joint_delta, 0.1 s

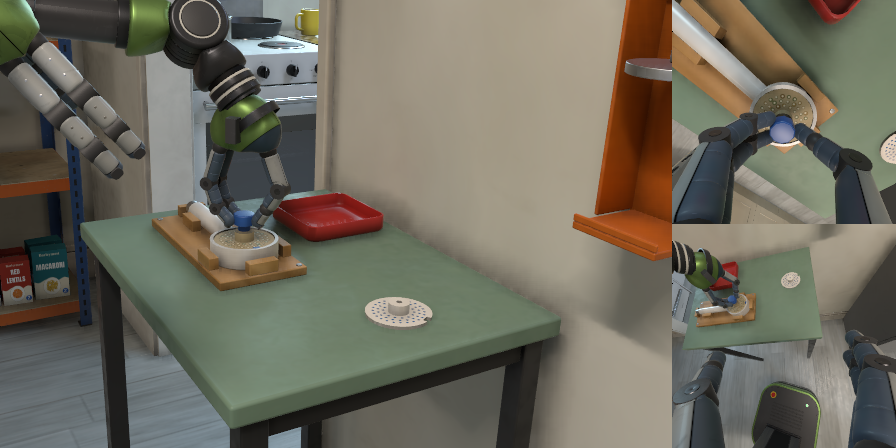R joints -9 -25 128 54 -76 68, 404 -55 1105, 57 29 -77, 31 -94 -13, 126, tips 0 -75 146, 12 74 147, -12 74 147. L joints 5 10 74 30 -55 130, 573 216 922, -1 0 -100, 82 -57 -1, 18, tips 0 18 145, 12 -17 146, -12 -17 146. Torso joints 843. Base. Camera 440 -747 1256, 24 91 -33, 97 -24 3

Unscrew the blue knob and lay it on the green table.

R500501500500500500500 L473479525360587751499t500501500i500499500m500499500 B500500500
